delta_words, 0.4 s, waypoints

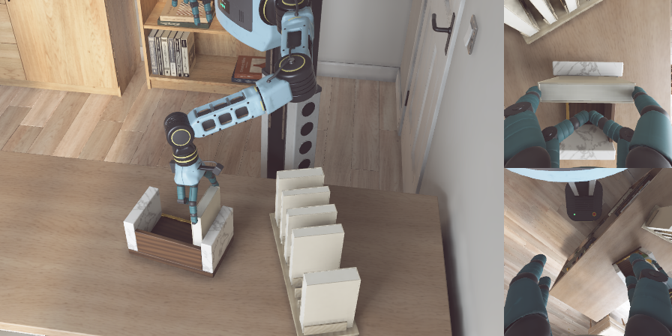R -164 792 1596, 0 100 0, 55 0 -84, 112, tips 19 -66 131, 19 66 131, -19 66 131, -19 -66 131. L -133 1104 1158, 16 99 -6, -34 0 -94, 112, tips 18 67 130, 19 -71 129, -19 -5 124, -19 7 124. Base. Camera 1299, 0 65 76, 100 0 0

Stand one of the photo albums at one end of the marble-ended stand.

R near 1 L right 1 down 1 near 1 tipnear 1t500501499i500499499m500498500r500501500 B500500500
